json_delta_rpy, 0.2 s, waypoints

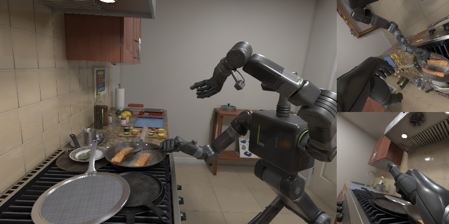R 609 -70 1011, 44 80 -40, 46 18 87, 0, tips 65 95 80, 23 47 56, 5 42 55, -12 40 52, -29 44 60. L 542 0 1324, 67 -62 -41, 73 46 50, 54, tips 15 -12 124, 21 -81 126, 4 -82 125, -13 -82 122, -28 -84 109. Base. Camera 967 722 1417, -38 -90 -22, -93 38 6

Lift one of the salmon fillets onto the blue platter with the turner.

{"right": {"position": {"x": 0.3, "y": -0.1, "z": 2.3}, "rotation": {"roll": -0.3, "pitch": -0.4, "yaw": 0.5}, "thumb": {"thumb_x": -0.2, "thumb_y": 0.1, "thumb_z": 0.1}, "index": {"index_x": 0.2, "index_y": 2.5, "index_z": -0.2}, "middle": {"middle_x": 0.1, "middle_y": 3.2, "middle_z": -2.4}, "ring": {"ring_x": 0.0, "ring_y": 1.4, "ring_z": -2.1}, "little": {"little_x": -0.1, "little_y": 0.7, "little_z": -0.7}}, "left": {"position": {"x": 0.2, "y": -0.2, "z": -0.2}, "thumb": {"thumb_x": -0.1, "thumb_y": -0.1, "thumb_z": 0.0}, "index": {"index_x": 0.0, "index_y": 0.2, "index_z": 0.0}, "middle": {"middle_x": 0.0, "middle_y": 0.8, "middle_z": -0.1}, "ring": {"ring_x": 0.0, "ring_y": -0.2, "ring_z": 0.0}, "little": {"little_x": 0.1, "little_y": 0.0, "little_z": 0.0}}, "base": {"forward": -0.1, "left": -0.1, "turn_left": 0.0}}
